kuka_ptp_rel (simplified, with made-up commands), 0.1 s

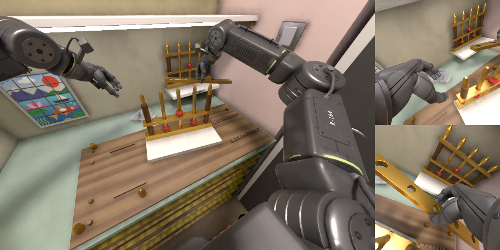R joints 115 56 -97 76 87 -76 37, 613 -358 256, -5 14 -99, 97 -22 -8, 27, tips 12 21 104, 19 60 105, 5 60 105, -9 35 47, -18 35 43. L joints 118 27 -98 85 100 -54 60, 587 -8 294, -8 -44 -89, -99 17 0, 41, tips 13 -13 104, 20 -66 106, 6 -66 106, -8 -34 55, -18 -33 50. Torso joints 632. Base. Camera 129 -40 489, 66 -34 -67, -46 -89 0

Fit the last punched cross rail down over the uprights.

R: PTP_REL {A1 4.37, A2 -1.29, A3 -4.09, A4 3.34, A5 0.78, A6 0.10, A7 3.56}
R: GRIP(11.8)
L: GRIP(40.7)
